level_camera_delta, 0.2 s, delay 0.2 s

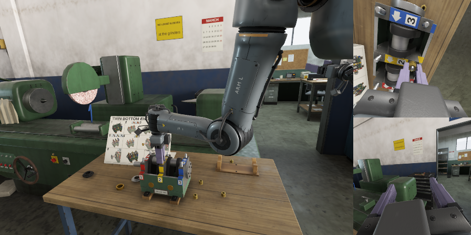R 643 38 877, -14 -19 97, 99 -10 12, 80. L -91 395 728, -1 100 0, -21 0 -98, 16. Base. Camera 1370, -1 28 96, 100 5 0

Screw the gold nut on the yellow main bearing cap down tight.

R500500500 L501500501500525500484 B500500500
